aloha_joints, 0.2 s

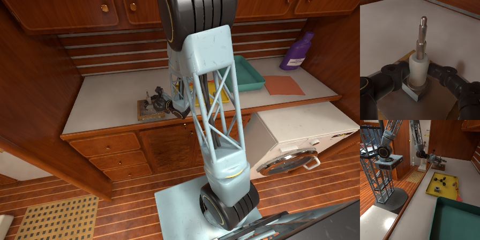R joints -15 25 -15 140 -36 -59 103, 694 146 991, 80 49 -35, 53 -85 3, 21, tips 0 -25 175, 30 95 176, 0 19 177, -30 95 176. Torso joints 446. Base. Camera 14 179 1592, 60 -20 -77, -32 -95 0
[-0.258, 0.441, -0.255, 2.440, -0.620, -1.037, 1.806, 0.14, 0.000, -0.025, 0.175, 0.030, 0.095, 0.176, 0.000, 0.019, 0.177, -0.030, 0.095, 0.176, 0.446, 0.000, 0.000, 0.000]

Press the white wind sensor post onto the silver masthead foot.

[-0.322, 0.445, -0.325, 2.443, -0.624, -1.054, 1.833, 0.04, 0.000, -0.005, 0.167, 0.030, 0.095, 0.177, 0.000, -0.012, 0.162, -0.030, 0.095, 0.176, 0.446, 0.000, 0.000, 0.000]
